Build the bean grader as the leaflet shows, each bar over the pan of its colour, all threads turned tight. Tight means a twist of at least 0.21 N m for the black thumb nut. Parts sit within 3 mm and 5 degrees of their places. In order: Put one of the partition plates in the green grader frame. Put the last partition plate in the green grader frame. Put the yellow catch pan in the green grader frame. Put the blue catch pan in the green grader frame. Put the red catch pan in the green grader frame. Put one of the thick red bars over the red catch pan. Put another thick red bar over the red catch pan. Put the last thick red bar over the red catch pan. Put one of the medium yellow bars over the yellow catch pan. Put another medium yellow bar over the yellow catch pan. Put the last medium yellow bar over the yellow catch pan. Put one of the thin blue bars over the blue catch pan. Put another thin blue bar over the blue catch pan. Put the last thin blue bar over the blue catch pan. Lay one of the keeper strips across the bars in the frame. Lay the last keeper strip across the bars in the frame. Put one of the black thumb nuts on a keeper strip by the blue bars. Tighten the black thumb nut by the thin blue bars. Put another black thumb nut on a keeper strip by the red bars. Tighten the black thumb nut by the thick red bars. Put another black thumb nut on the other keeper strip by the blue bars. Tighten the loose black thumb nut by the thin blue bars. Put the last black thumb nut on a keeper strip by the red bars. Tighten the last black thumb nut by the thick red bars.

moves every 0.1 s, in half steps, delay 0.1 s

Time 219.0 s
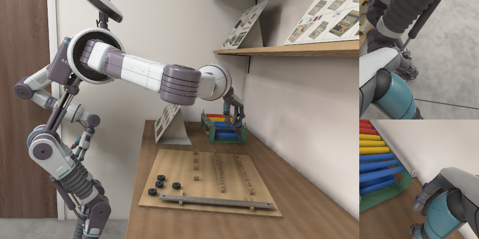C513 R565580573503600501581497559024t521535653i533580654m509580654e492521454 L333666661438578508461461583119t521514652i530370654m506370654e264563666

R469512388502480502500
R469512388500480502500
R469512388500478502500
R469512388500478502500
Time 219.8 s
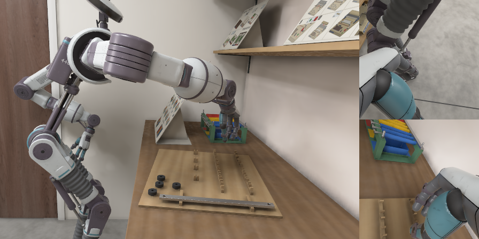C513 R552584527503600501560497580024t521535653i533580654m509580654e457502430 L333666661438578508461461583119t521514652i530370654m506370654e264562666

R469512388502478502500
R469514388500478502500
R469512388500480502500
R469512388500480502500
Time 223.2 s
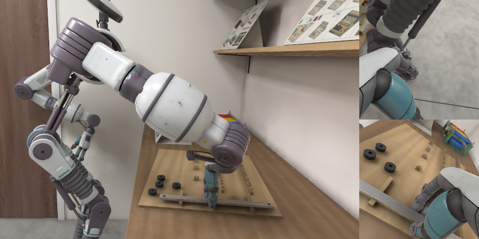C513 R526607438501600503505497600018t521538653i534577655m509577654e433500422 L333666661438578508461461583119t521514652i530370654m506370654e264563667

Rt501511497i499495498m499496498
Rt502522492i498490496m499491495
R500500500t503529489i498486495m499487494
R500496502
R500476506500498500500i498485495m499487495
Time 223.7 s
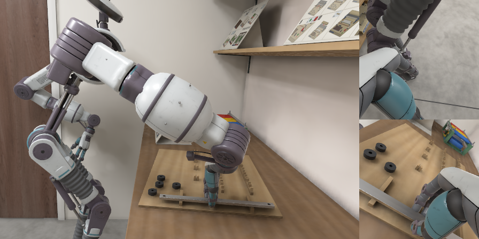C513 R526607438501600503505497600014t521541653i533576654m508576653e433500422 L333666661438578508461460583119t521514652i530370654m506370654e264563667

R501454514500496500500
R505446544500488500500e490494499
R507450576500480500500
R510460600500476500500
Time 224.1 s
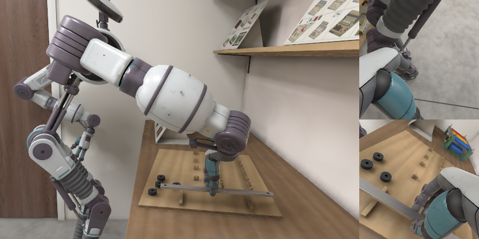C513 R526598444501600503499497600014t521541653i533575654m508576654e431498422 L333666661438578508461460583119t521514652i530370654m506370654e264563667

R510468608500474502500
R511474612500472502500
R511476614502472500500
R511476614502474500500
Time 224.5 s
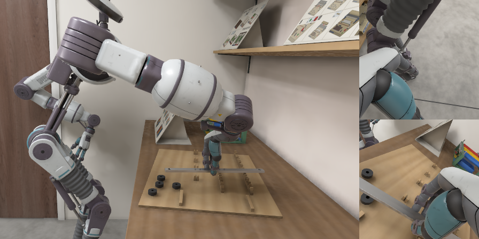C513 R529591470500600503478498597014t521541653i533575654m508576654e438499423 L333666661437578508461460583119t521514652i530370654m506370654e264563667

R511476614502474500500
R511478614500474500500
R511478614500474500500
R511478614502474502500
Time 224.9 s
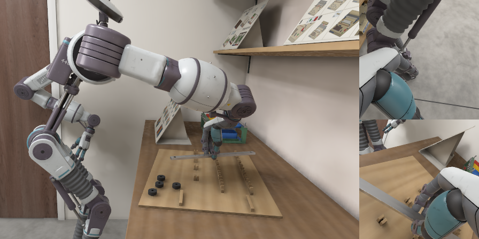C513 R530587491500600502462498592014t521541653i533576654m508576654e446501426 L333666661438578508461460583119t521514652i530370654m506370654e264563667

R509478612502474502500
R509480612502474500500
R511480614502474500500
R511480614502474500500
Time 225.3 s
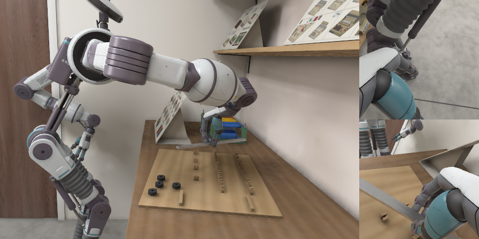C513 R532583514499600503445497583014t521541653i533575654m508576654e461506431 L333666661438578508461460583119t521514652i530370654m506370654e264563667

R511482614500474500500e587522551
R511482614500474500500
R511482616502472500500
R509486614502474500500
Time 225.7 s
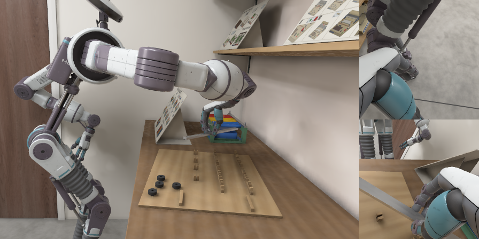C513 R535579538498600503430497571014t521541653i533576654m508576654e479511442 L333666661438578508461460583119t521514652i530370654m506370654e264563667

R509486614500474500500e589516581
R511486614500474500500e587510587
R511486616500474500500
R509490616500474500500
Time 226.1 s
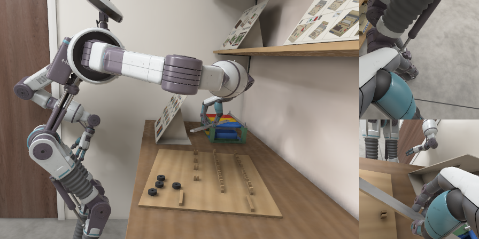C513 R537576565497600502416496554014t521541653i533575654m508576654e502515463 L333666661437578508461460583119t521514652i530370654m506370654e264563667

R509492616502474498500
R509494614502474498500e569508608
R511494614500474500500e565502614
R509494616500474500500e559504621
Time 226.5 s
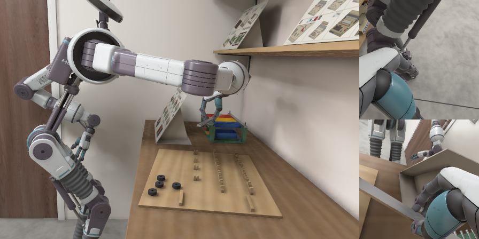C513 R539575586497600502408496539014t521541653i533576654m508576654e513518479 L333666661437578508461460583119t521514652i530370654m506370654e264563667

R509498616500474498500e551506623
R511498616502474498500e544504626
R511498614502474498500e538502630
R509498616500474498500e530500634
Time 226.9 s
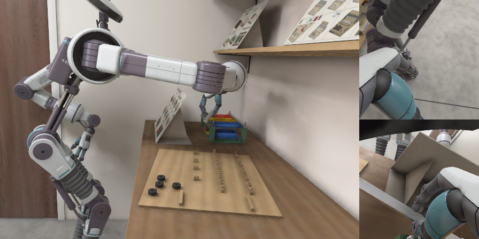C513 R541575610496600502402495521014t521541653i533575654m508576654e524519505 L333666661437578508461460583119t521514652i530370654m506370654e264563667

R509498616500474498500t502527490m500487494e522498639
R509498616500474498500e514498641
R508502610500474498500e506496638
R505518590500478498500e499504614
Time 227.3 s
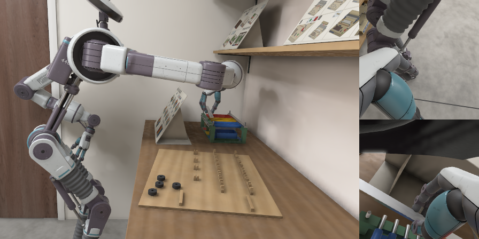C513 R543575634495600501400495502014t521541653i533575654m509576654e529519534 L333666661437578508462460583119t521514652i530370654m506370654e264563667

R506528564502484498500e495506582
R504524530502492498500e496508542
hold
R502500496
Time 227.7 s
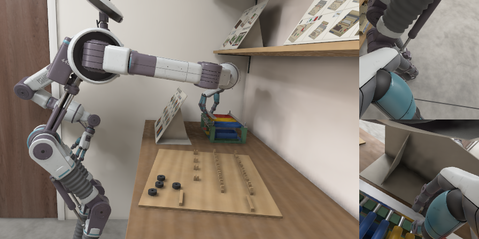C513 R544579646496600501400496492014t521541653i533575654m509576654e528520553 L333666661438578508461461583119t521514652i530370654m506370654e264563667

hold
R500500500
R500504500
R502506500502502500500
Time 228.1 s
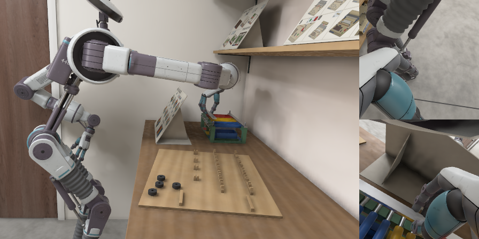C513 R544579646496600501400496492014t521541653i533575654m509576654e528520553 L333666661438578508461461583119t521514652i530370654m506370654e264563666

R502508498
R502506498504502500500
hold
R500500500
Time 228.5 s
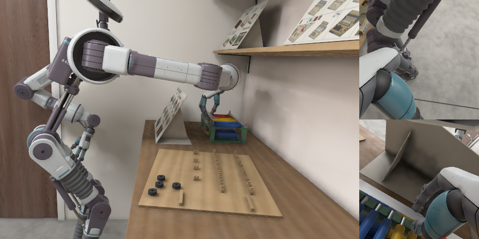C513 R545581645496600503400497493014t521541653i533575654m509576654e528521551 L333666661438578508461460583119t521514652i530370654m506370654e264563667

hold
hold
R500500500
R500502500500502500500
R500506500
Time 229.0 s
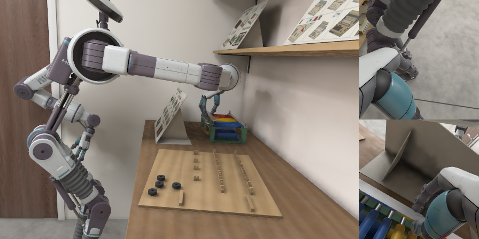C513 R545581645496600503400497493014t521541653i533575654m509576654e528521551 L333666661438578508461461583119t521514652i530370654m506370654e264563667

R500508500
R500508500
R500506500
R500504500
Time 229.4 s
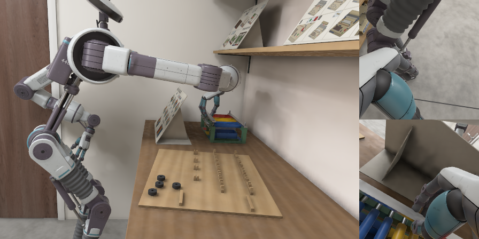C513 R545583645496600503400497494014t521541653i533575654m509576654e528522551 L333666661438578508461461583119t521514652i530370654m506370654e264563667

hold
hold
hold
R500506500
R500514500
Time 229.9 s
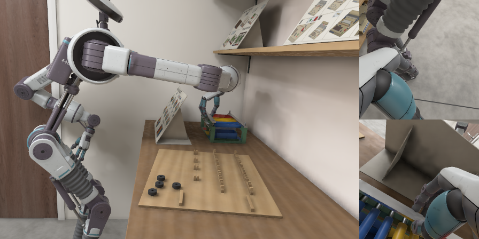C513 R545584645496600503400497494014t521541653i533575654m509576654e528523551 L333666661438578508461461583119t521514652i530370654m506370654e264563667

R500520500
R500518500
hold
R500502500
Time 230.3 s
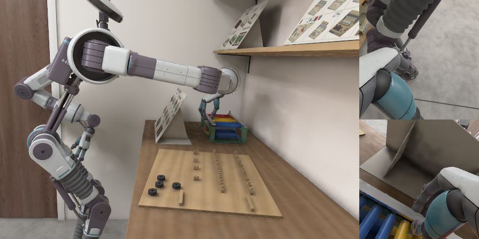C513 R545587645496600503400497494014t521541653i533575654m509576654e528525551 L333666661438578508461460583119t521514652i530370654m506370654e264563667

hold
hold
R500502502t502522492i498488496m499489495
Rt501508498i499495499m500496499
Rt500499500i500501500m500501500
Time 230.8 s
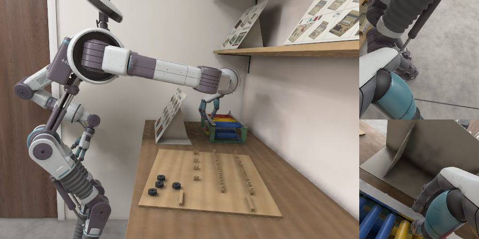C513 R545587645497600503400497494014t521541653i533575654m509576654e528525552 L333666661438578508461460583119t521514652i530370654m506370654e264563667

hold
Rt499499500
Rt499499500i500500499m500500499
Rt499497500i500502500m500502500
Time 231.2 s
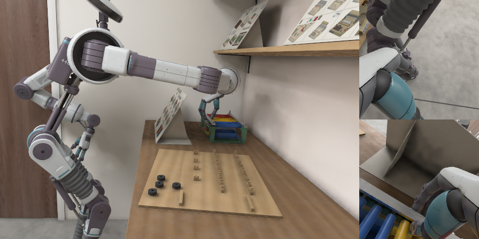C513 R545587645497600503400497494017t522540653i534577655m509578654e528525552 L333666661438578508461460583119t521514652i530370654m506370654e264563667

Rt499496500i500504500m500503500
Rt498495500i500503500
Rt498495500i500501500m500501500
hold
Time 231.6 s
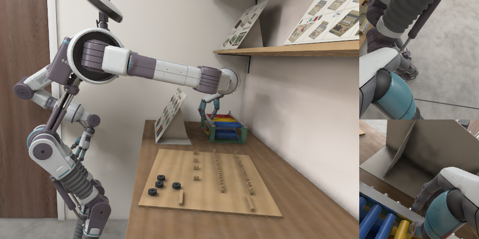C513 R545587645496600503400497494022t522538653i534580654m509581654e528525552 L333666661438578508461461583119t521514652i530370654m506370654e264563667

R500502500
Rt498497500
hold
hold
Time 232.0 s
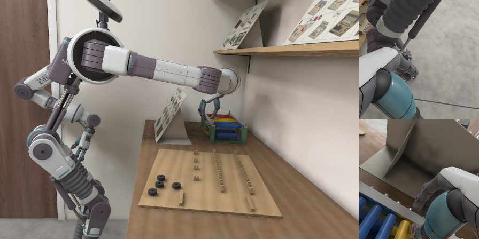C513 R544587645496600503400497494025t522535652i534580654m509581654e528525551 L333666661438578508461460583119t521514652i530370654m506370654e264563667

Rt498499501
hold
R500492500t498495501i500504500m500504500
R498470496t498491500i500506500m500506500e504480494
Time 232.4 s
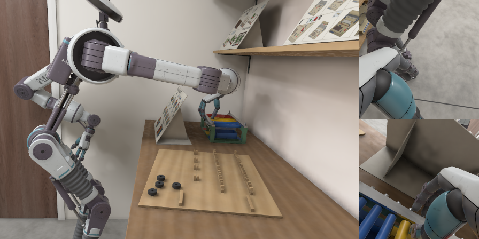C513 R545587645497600503400497494025t521535653i534580654m509581654e528525551 L333666661438578508461460583119t521514652i530370654m506370654e264563667

R495450482500498500500t499493500e507470478
R483452449500496500500t501498500e507474444
R471470416498494500500e505488412
R466488398500492500500t502502500i500501500e500496394
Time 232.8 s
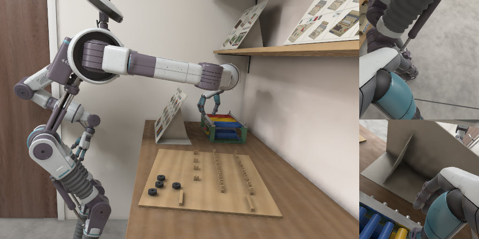C513 R543580641497600503400497493038t520527653i534586654m509586654e529520546 L333666661438578508461461583119t521514652i530370654m506370654e264563666

R464500392500492502500e496502394
R464504392498492502500e490500394
R464506394498494502500
R464506394498494502500
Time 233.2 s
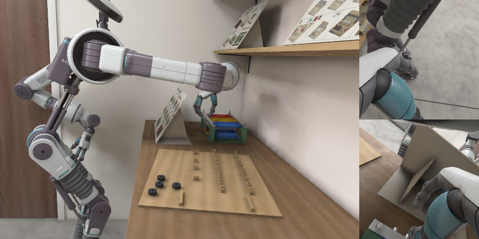C513 R534578616498600503401498487037t521529653i534587654m509587654e527520517 L333666661438578508461461583119t521514652i530370654m506370654e264563666

R464504394498492502500
R464504394498492502500e472492403
R464506392498492502500
R464506392498492500500
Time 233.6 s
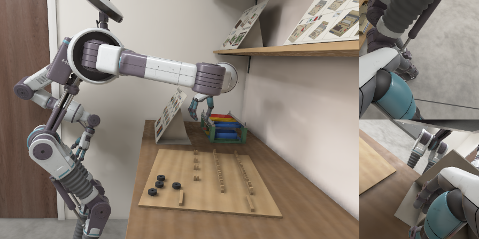C513 R528579597498600502402498483037t521529653i534587654m509587654e523520502 L333666661438578508461461583119t521514652i530370654m506370654e264563666

R462508394498492500500
R464508394498492502500
R464508394498494502500e448490407
R464508394498494502500e445486409
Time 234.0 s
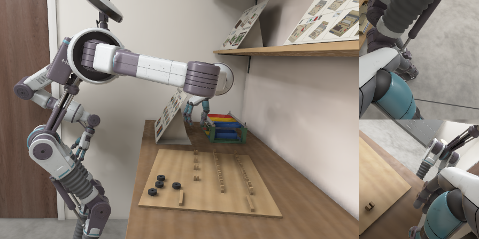C513 R520580575499600502403499477037t521529653i534587654m509587654e514519481 L333666661438578508461461583119t521514652i530370654m506370654e264563666

R464508394498492500500e441488413
R464510392498492500500e435486414
R464510392498492500500
R464510394498492502500
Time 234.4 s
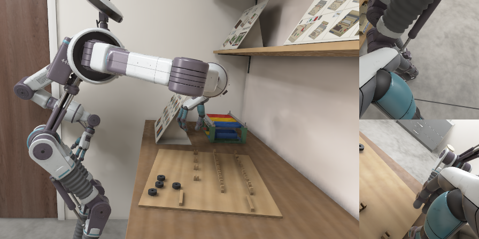C513 R512582553499600502404500472037t521529653i534587654m509587654e501516463 L333666661438578508461461583119t521514652i530370654m506370654e264563666

R464512396498494502500
R464512396498494500500
R464514394498492500500
R464514396498492500500
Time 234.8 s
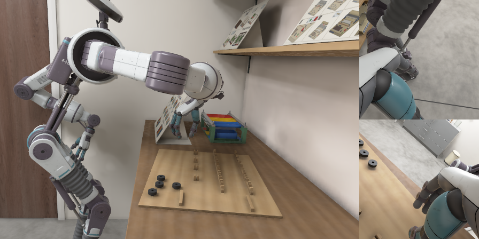C513 R504585528499600501406500467037t521529653i534587654m509587654e480512443 L333666661438578508461461583119t521514652i530370654m506370654e264563666

R464514396498494500500
R464514396498494500500
R464514396498492500500
R464516396498492500500
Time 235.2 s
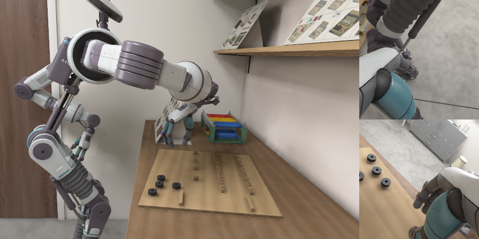C513 R497587509499600501407500463037t521529653i534587654m509587654e465508433 L333666661438578508461461583119t521514652i530370654m506370654e264563666

R464518398498492498500e401476460
R464524398498494498500
R469532410500494500500
R478546435498494500500
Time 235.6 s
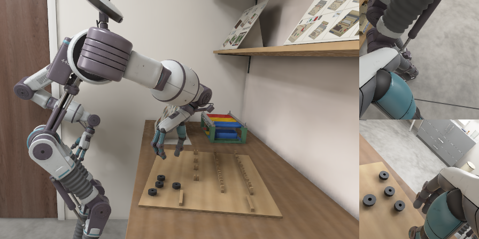C513 R490591488500600501410500457037t521529653i534587654m509587654e445502425 L333666661438578508461461583119t521514652i530370654m506370654e264563667

R490552465
R497534486498498500500
hold
hold
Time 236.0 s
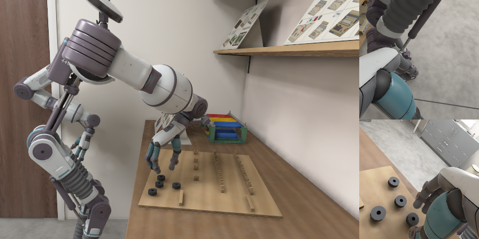C513 R487600478500600501411500455037t521529653i534587654m509587654e440500424 L333666661438578508461461583119t521514652i530370654m506370654e264563667

hold
hold
hold
hold
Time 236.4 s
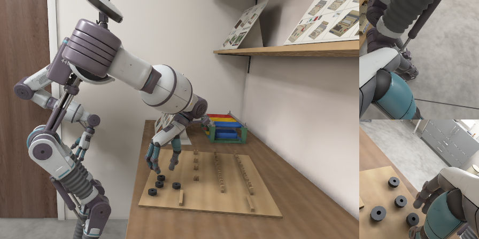C513 R486600478500600500411500455037t521529653i534587654m509587654e440500424 L333666661438578508461461583119t521514652i530370654m506370654e264563667

R500500502
R500500502
hold
hold
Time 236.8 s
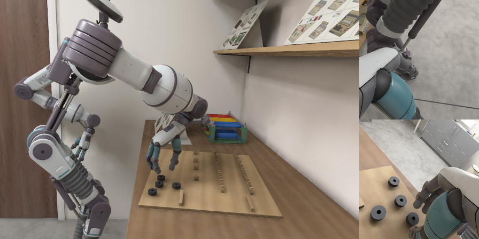C513 R487600479500600500411500455037t521529653i534587654m509587654e440500424 L333666661438578508461461583119t521514652i530370654m506370654e264563667

R492516496
R484532493
R486540493
R496536496
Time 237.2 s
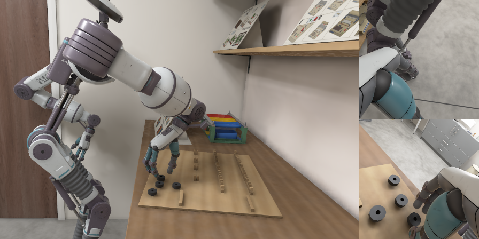C513 R484605478500600500411500455037t521529653i534587654m509587654e441500424 L333666661438578508461461583119t521514652i530370654m506370654e264563667

R500522500e506506500
Re498508498
hold
hold
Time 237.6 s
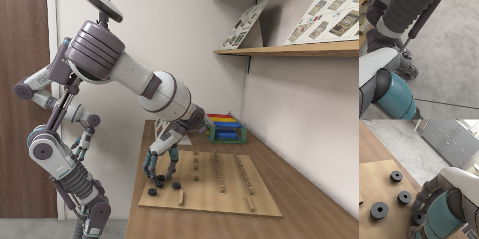C513 R484608478500600500411500455037t521529653i534587654m509587654e442501424 L333666661438578508461461583119t521514652i530370654m506370654e264563667

Rt500501500i500499500m500499500
Rt500505500i500495500m500495500
Rt500508500i500492500m500492500
Rt500509500m500495500
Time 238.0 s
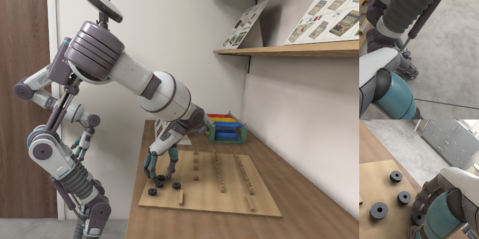C513 R484608478500600500411500455032t522532653i534584654m509584654e441501424 L333666661438578508461461583119t521514652i530370654m506370654e264563667

Rt500504500i500495500m500495500
Rt500499500i500501500m500499500
Rt501508498i499496499m500494498
Rt502520494i499491497m499491496
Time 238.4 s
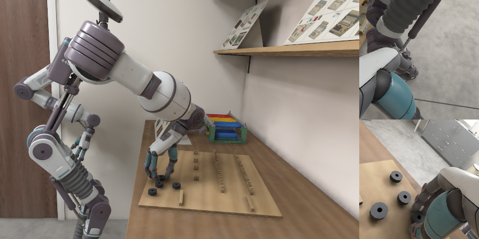C513 R484608478500600500411500455024t522535653i534580655m509580655e441501424 L333666661438578508461461583119t521514652i530370654m506370654e264563667

R500496500t502522493i499489497m499490496
R502478504t501518494i499491497
R507458514t502518495i498490497m500491497
R518450539500504500500t502517495i498489497
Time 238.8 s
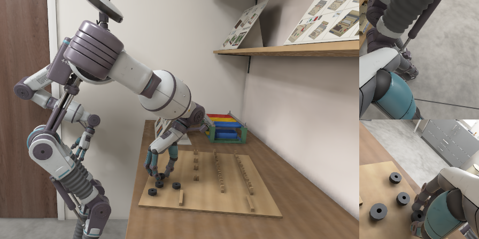C513 R485604479500600500411500455018t522540652i534578654m508577654e440500424 L333666661438578508461460583119t521514652i530370654m506370654e264563667

R532456566500506500500t502518495
R543468588500508500500
R548476599500508500500t502516495i498490497m500492497
R550480603500508500500t502515495i498491497m500493497
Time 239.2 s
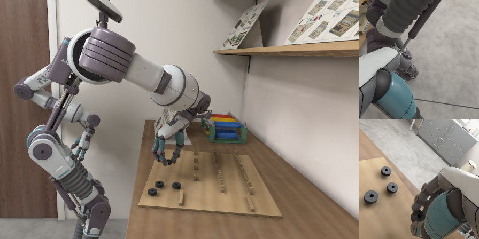C513 R491597492501600500409501459018t521539653i534578654m509577654e449503426 L333666661438578508461460583119t521514652i530370654m506370654e264563667

R550480601502508500500t501514496m500494498
R548480601502508502500t501513497i498492498
R548482601500510502500
R548482601500508500500e592522561
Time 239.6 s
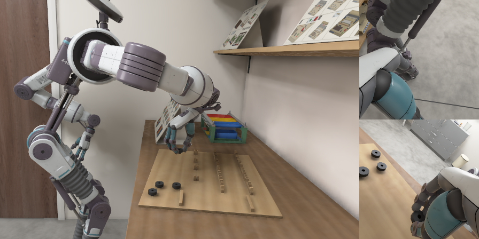C513 R502592514500600500407500464018t521539653i534578654m509577654e469510435 L333666661438578508461460583119t521514652i530370654m506370654e264563667

R548482601502508500500t502512497i498493498m500495498e586514563
R548480601502508498500t502511497e580512563
R548480601502508500500t502510497i499494498m500496498e578514569
R548480601502508500500e574512572
